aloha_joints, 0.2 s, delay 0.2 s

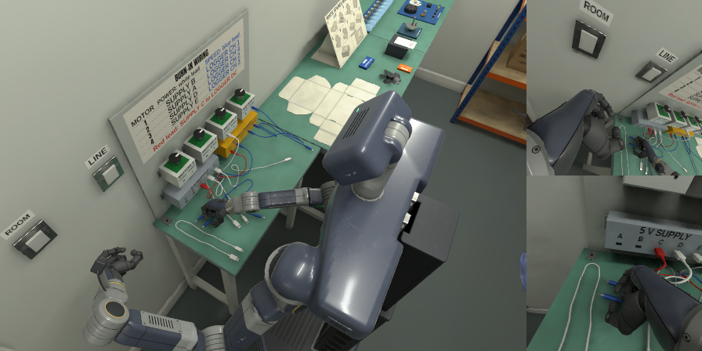R joints 22 12 -58 79 -11 -41 70, 515 8 16, 17 45 -88, 96 -26 5, 6, tips 17 32 106, 18 63 108, 6 43 74, -10 40 66, -21 39 60. L joints 57 46 -20 92 74 -100 41, 496 314 371, 8 -87 -48, -94 -23 26, 11, tips 17 -28 106, 17 -66 108, 7 -43 74, -10 -40 66, -21 -39 60. Torso joints 666. Base. Camera 30 464 1216, 28 -51 -81, -86 -51 2
[0.996, 0.804, -0.349, 1.609, 1.283, -1.741, 0.722, 0.12, 0.017, -0.028, 0.106, 0.017, -0.066, 0.108, 0.007, -0.043, 0.074, -0.010, -0.040, 0.066, -0.021, -0.039, 0.060, 0.376, 0.206, -1.008, 1.375, -0.201, -0.712, 1.216, 0.07, 0.017, 0.032, 0.106, 0.018, 0.063, 0.108, 0.006, 0.043, 0.074, -0.010, 0.040, 0.066, -0.021, 0.039, 0.060, 0.666, 0.000, 0.000, 0.000]

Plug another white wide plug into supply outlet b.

[0.996, 0.804, -0.349, 1.609, 1.283, -1.741, 0.722, 0.12, 0.017, -0.028, 0.106, 0.017, -0.066, 0.108, 0.007, -0.043, 0.074, -0.010, -0.040, 0.066, -0.021, -0.039, 0.060, 0.371, 0.228, -1.010, 1.339, -0.181, -0.677, 1.206, 0.07, 0.017, 0.032, 0.106, 0.018, 0.063, 0.108, 0.006, 0.044, 0.073, -0.010, 0.040, 0.066, -0.021, 0.039, 0.060, 0.666, 0.000, 0.000, 0.000]
